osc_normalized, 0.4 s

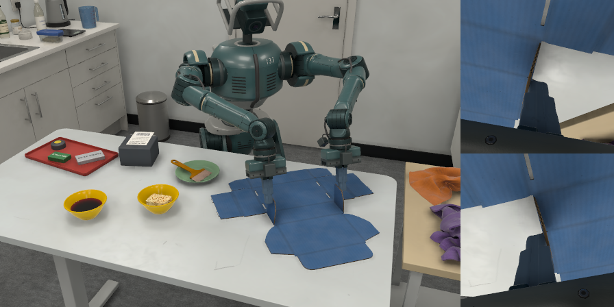R 652 -125 70, 31 0 -95, 0 100 0, 0. L 653 113 70, 31 -1 -95, 1 100 -1, 0. Base. Camera 1720 -516 811, -86 22 -46, 26 97 -2

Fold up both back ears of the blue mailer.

[0.002, 0.212, -0.152, 0.000, 0.000, 0.000, 1.00, -0.005, -0.209, -0.151, 0.000, 0.000, 0.000, 1.00, 0.000, 0.000, 0.000]
